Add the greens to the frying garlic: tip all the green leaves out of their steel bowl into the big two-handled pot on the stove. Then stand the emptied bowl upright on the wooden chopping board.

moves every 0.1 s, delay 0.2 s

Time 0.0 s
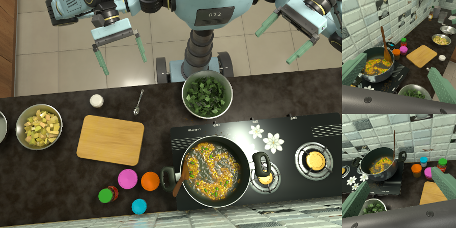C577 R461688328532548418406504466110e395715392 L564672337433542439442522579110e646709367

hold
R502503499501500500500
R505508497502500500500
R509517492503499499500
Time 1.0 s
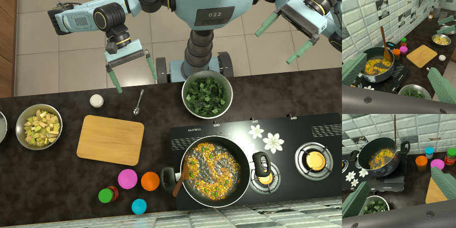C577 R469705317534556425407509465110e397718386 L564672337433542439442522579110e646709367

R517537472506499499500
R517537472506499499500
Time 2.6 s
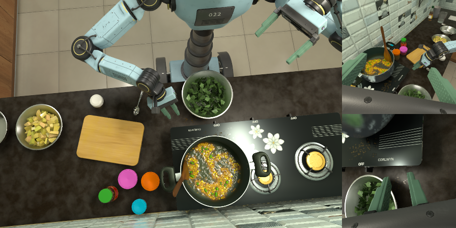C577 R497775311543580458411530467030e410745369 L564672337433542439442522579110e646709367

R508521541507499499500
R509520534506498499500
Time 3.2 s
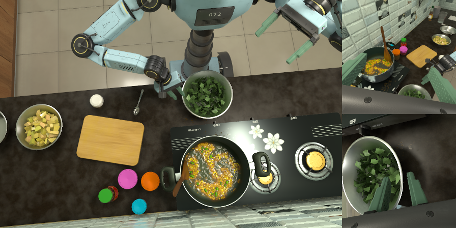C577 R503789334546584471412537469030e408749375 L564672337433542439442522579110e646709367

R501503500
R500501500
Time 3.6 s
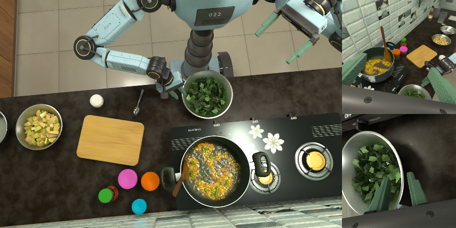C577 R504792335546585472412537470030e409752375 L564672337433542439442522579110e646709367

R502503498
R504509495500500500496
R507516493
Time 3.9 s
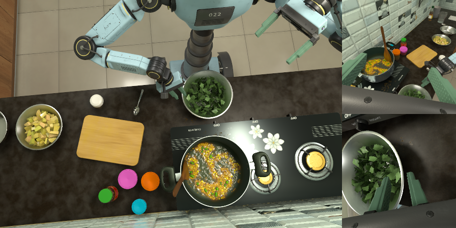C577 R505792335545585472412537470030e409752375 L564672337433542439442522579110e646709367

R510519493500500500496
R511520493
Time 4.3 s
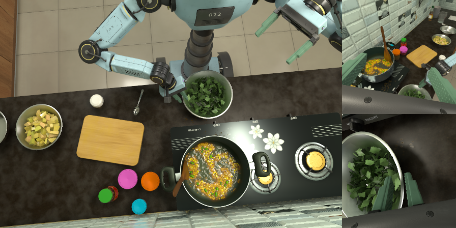C577 R508799332545585472412537470022e412756373 L564672337433542439442522579110e646709367

R505510496
R503506498
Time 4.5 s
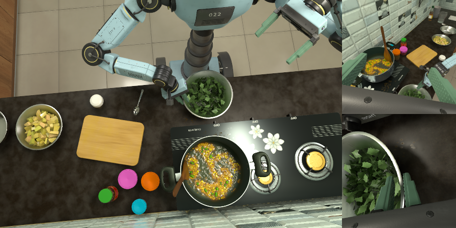C577 R510803331545585473412537470017e415760372 L564672337433542439442522579110e646709367

hold
R500500500
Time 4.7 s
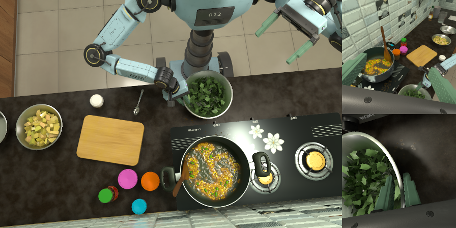C577 R511805330545585473412537470017e416761372 L564672337433542439442522579110e646709367

R500499500500500500483
R500500500
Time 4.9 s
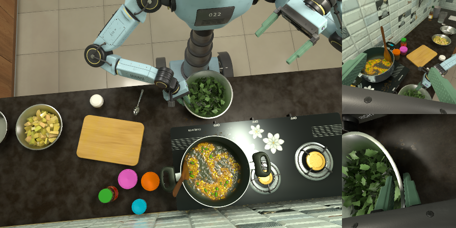C577 R511805330545585473412537470017e417762372 L564672337433542439442522579110e646709367

R500500500
hold
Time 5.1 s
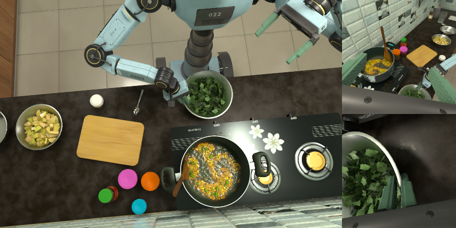C577 R511805330545585473412537470004e417762372 L564672337433542439442522579110e646709367

hold
hold
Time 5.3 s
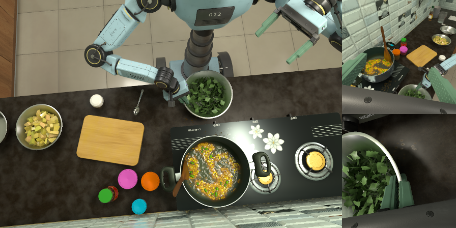C577 R511805330545585473412537470004e417762372 L564672337433542439442522579110e646709367

hold
hold
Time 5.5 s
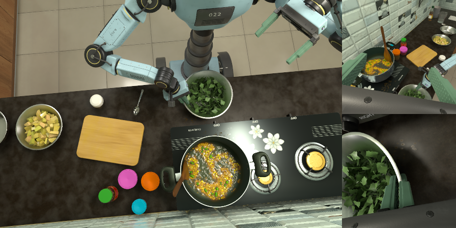C577 R511805330545585472412537470004e417762372 L564672337433542439442522579110e646709367

hold
hold
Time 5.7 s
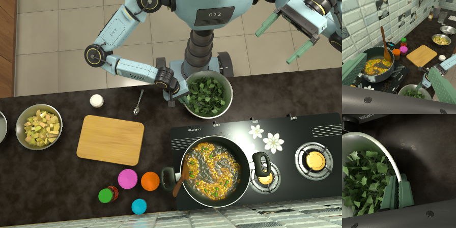C577 R511805330545585472412537470004e417762372 L564672337433542439442522579110e646709367

hold
hold
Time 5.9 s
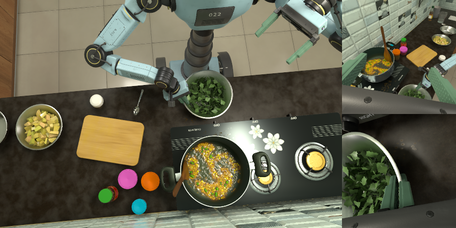C577 R511805330545585472412537470004e417762372 L564672337433542439442522579110e646709367

hold
hold
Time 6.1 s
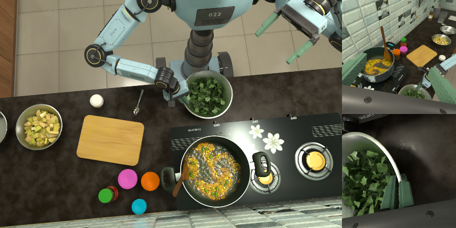C577 R511805330545585472412537470004e417762372 L564672337433542439442522579110e646709367

R500495500
R500489500
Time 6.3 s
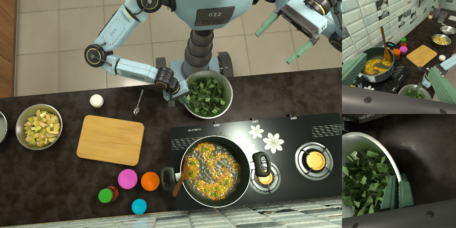C577 R511805330545585472412537470004e417762372 L564672337433542439442522579110e646709367

R500480499
R501472499e498487491
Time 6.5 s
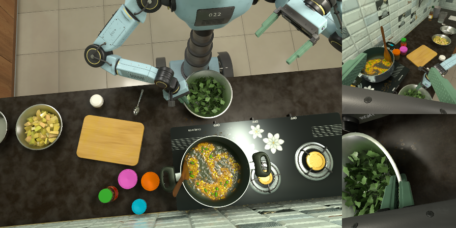C577 R511805330545585473412537470004e417761372 L564672337433542439442522579110e646709367

R502462499
R502455498500502499500
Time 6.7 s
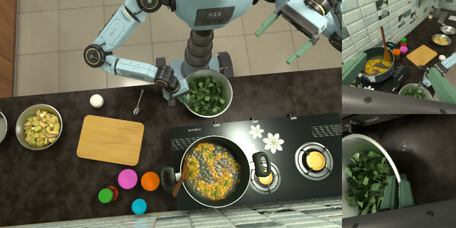C577 R511799330545585472412536470004e417760371 L564672337433542439442522579110e646709367

R502450498500505499500
R503448500501508499500
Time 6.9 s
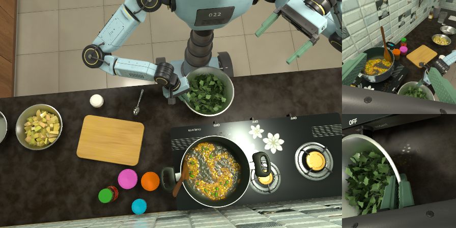C577 R512790330544585472412536470004e417757368 L564672337433542439442522579110e646709367

R504449502501513499500
R504453502500517499500
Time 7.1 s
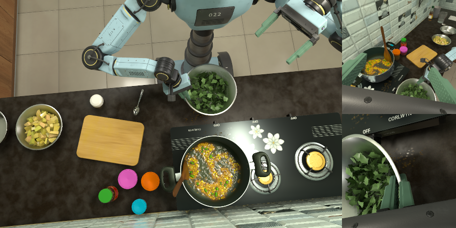C577 R512779329543585470410536474004e418754364 L564672337433542439442522579110e646709367

R505458502500518499500e523483472
R507462502500518498500e526480472
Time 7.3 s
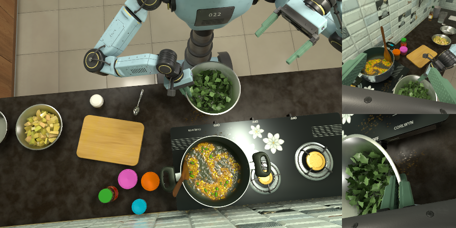C577 R513768330539585466408536485004e421750358 L564672337433542439442522579110e646709367

R509465500500518498500e526472473
R511467499500518499500e525460474
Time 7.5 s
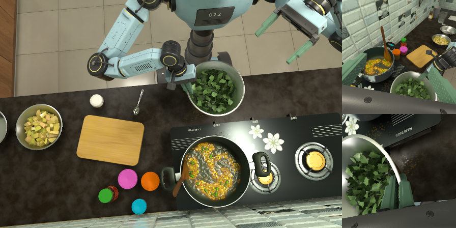C577 R514759330534585460407536498004e427747352 L564672337433542439442522579110e646709367

R512469497500518499500e525454478
R514471496500518498500e525456482
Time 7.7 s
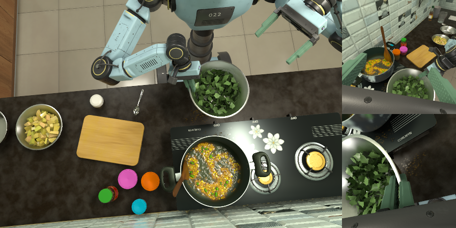C577 R516752330529585456408537511004e433741346 L564672337433542439442522579110e646709367

R516473494501518498500e526455486 Le500501500
R517475493501518498500e526454491
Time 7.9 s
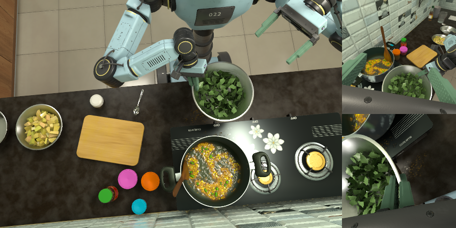C577 R519745330522585452410536524004e439730340 L564672337433542439442522579110e646709367

R518478491503517496500e522459496
R519481491506516495500e519462500
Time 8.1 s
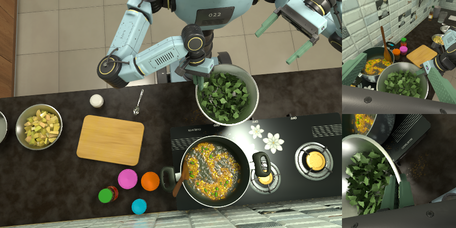C577 R522739328515585450414536536004e445721337 L564672337433542439442522579110e646709367

R520483490508515494500e517465502
R520485490508515493500e516468504
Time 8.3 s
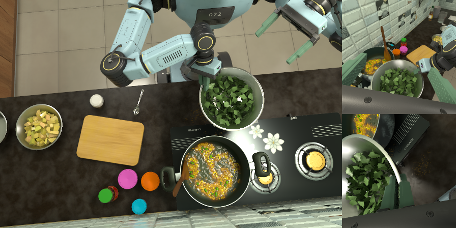C577 R526735326510587452421537549004e450711336 L564672337433542439442522579110e646709367

R521486488508515493500e517475503
R522487487508514492500e520488500
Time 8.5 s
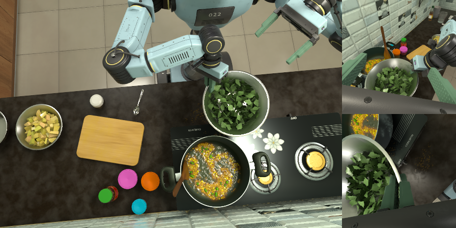C577 R531732324508590457428535560004e454703336 L564672337433542439442522579110e646709367

R524488485507514491500e522496498
R524490484506515491500e523498498
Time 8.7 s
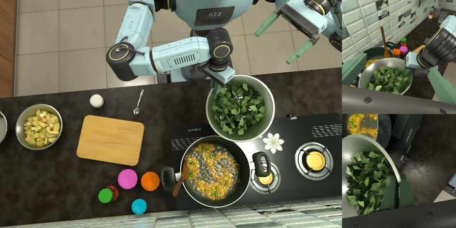C577 R536729321507592462438534570004e458697337 L564672337433542439442522579110e646709367

R525492483506515491500e523499498
R526493483505514491500
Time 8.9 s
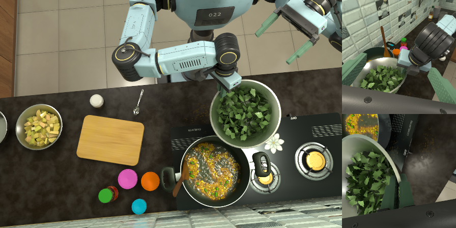C577 R541727318509594467448533579004e463696336 L564672337433542439442522579110e646709367

R527494481505514490500
R527495478505514490500
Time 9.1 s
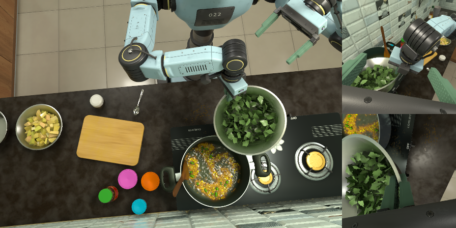C577 R547725314511595471460531586004e468696336 L564672337433542439442522579110e646709367

R528497475505514489500
R529498472504512488500
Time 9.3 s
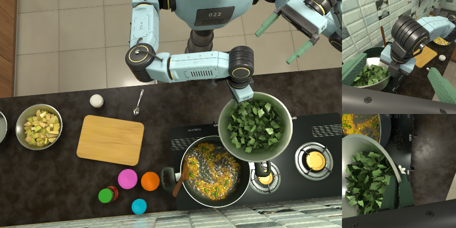C577 R552724310515596474472529591004e473696336 L564672337433542439442522579110e646709367

R526499471503508489500
R521500473502505491500
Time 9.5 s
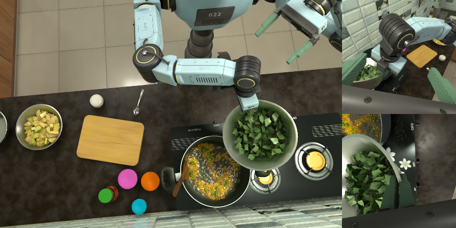C577 R559724304519595477484526595004e479697336 L564672337433542439442522579110e646709367

R515501479500503494500
R509500485
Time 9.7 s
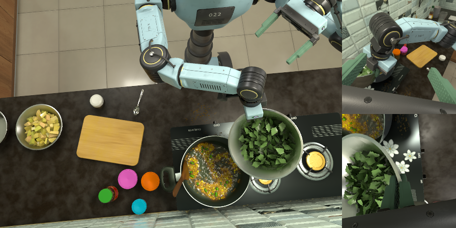C577 R564724298525595479491524597004e484699336 L564672337433542439442522579110e646709367

R504499492
hold
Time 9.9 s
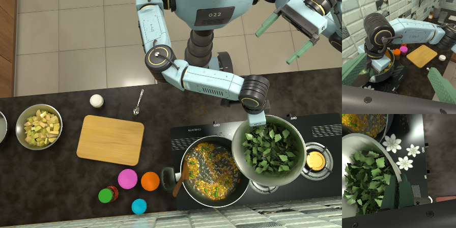C577 R567725294528594479493523597004e488699336 L564672337433542439442522579110e646709367

R500499500498501499500
hold
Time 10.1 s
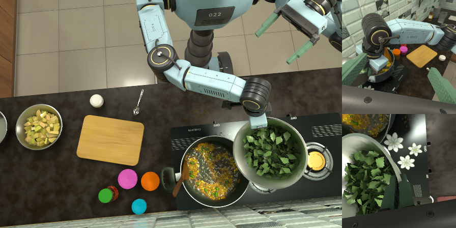C577 R567725293528594479493524597004e490699337 L564672337433542439442522579110e646709367

hold
hold
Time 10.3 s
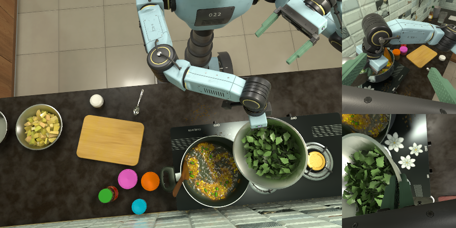C577 R567725293528594478494525597004e490699337 L564672337433542439442522579110e646709367

hold
hold
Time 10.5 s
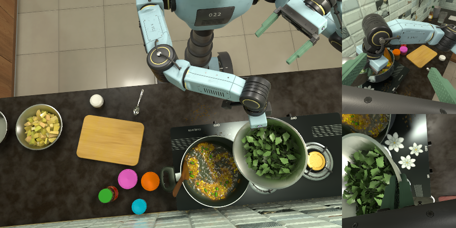C577 R567725293528594478494524597004e490699337 L564672337433542439442522579110e646709367

hold
hold
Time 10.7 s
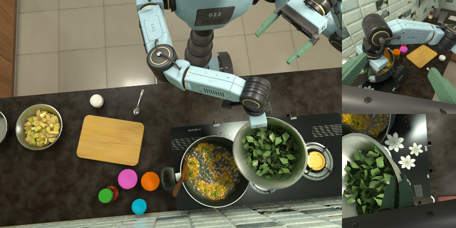C577 R567725293528594478494524597004e490699337 L564672337433542439442522579110e646709367

hold
hold
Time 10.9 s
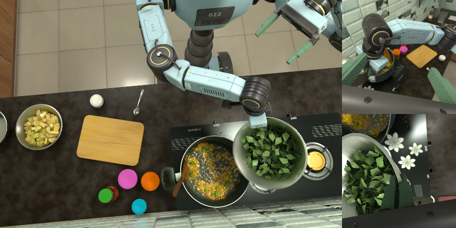C577 R567725293528594478494524597004e490699337 L564672337433542439442522579110e646709367

hold
hold
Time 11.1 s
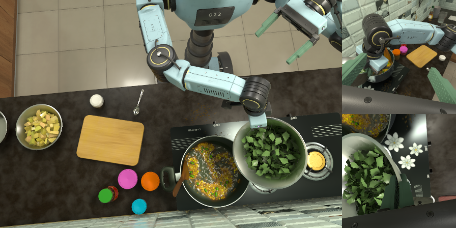C577 R567725293528594478494524597004e490699337 L564672337433542439442522579110e646709367

hold
hold
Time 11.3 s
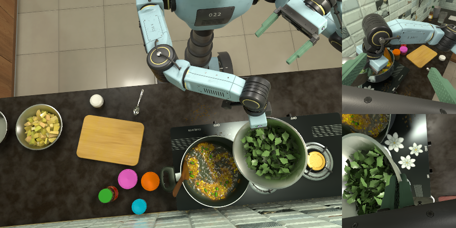C577 R567725293528594478494524597004e490699337 L564672337433542439442522579110e646709367

R497497499500500496500
R494496498501500493500
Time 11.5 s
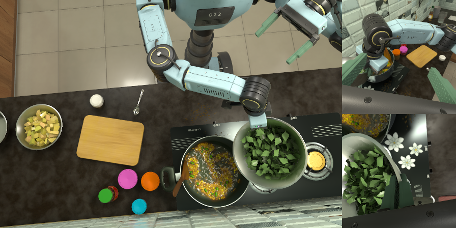C577 R567725293528594478494524597004e490699337 L564672337433542439442522579110e646709367

R490496496503500488500
R488496495505500485500
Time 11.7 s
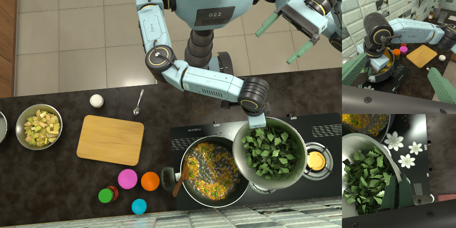C577 R567724292531593479495524597004e488700336 L564672337433542439442522579110e646709367

R485496494506500483500
R484496494506499483500
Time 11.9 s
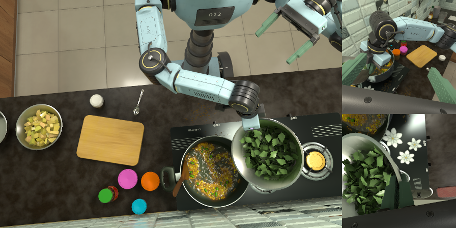C577 R564724292540590482497521598004e483702335 L564672337433542439442522579110e646709367

R483496493506499483500
R483496493506500482500
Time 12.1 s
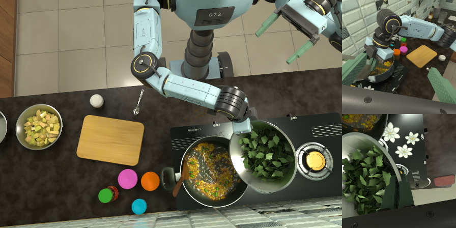C577 R561723290551585487499516599004e477706333 L564672337433542439442522579110e646709367

R483497494506500482500
R482498494506500482500
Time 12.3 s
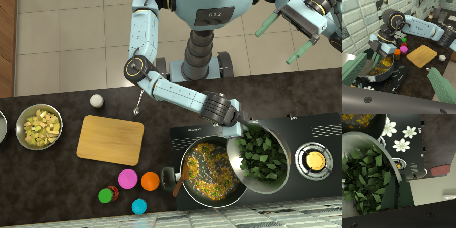C577 R557723289561579491501511599004e470711333 L564672337433542439442522579110e646709367

R483499493506500483500
R483499493506500483500
